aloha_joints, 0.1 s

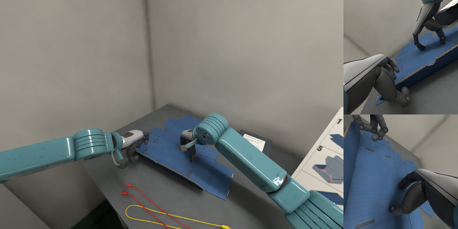R joints 73 9 -53 85 33 -80 30, 627 1 817, 1 1 -100, 91 42 1, 62, tips 15 8 124, 21 85 125, 4 85 125. L joints 81 57 -75 119 37 -51 57, 587 179 839, 24 -16 -96, -92 28 -28, 32, tips 15 -14 109, 16 -79 109, 6 -43 74. Torso joints 169. Base. Head 8 31. Camera 217 12 1244, 85 11 -52, 13 -99 0
[1.416, 1.002, -1.314, 2.072, 0.653, -0.897, 0.998, 0.34, 0.015, -0.014, 0.109, 0.016, -0.079, 0.109, 0.006, -0.043, 0.074, 1.272, 0.164, -0.931, 1.483, 0.585, -1.402, 0.521, 0.65, 0.015, 0.008, 0.124, 0.021, 0.085, 0.125, 0.004, 0.085, 0.125, 0.169, 0.000, 0.000, 0.000, 0.135, 0.547]

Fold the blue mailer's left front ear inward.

[1.435, 1.053, -1.322, 1.993, 0.693, -0.857, 0.998, 0.34, 0.016, -0.014, 0.108, 0.015, -0.079, 0.109, 0.006, -0.044, 0.074, 1.240, 0.173, -0.947, 1.478, 0.567, -1.370, 0.521, 0.65, 0.016, 0.008, 0.124, 0.021, 0.085, 0.125, 0.004, 0.086, 0.126, 0.167, 0.000, 0.000, 0.000, 0.134, 0.548]
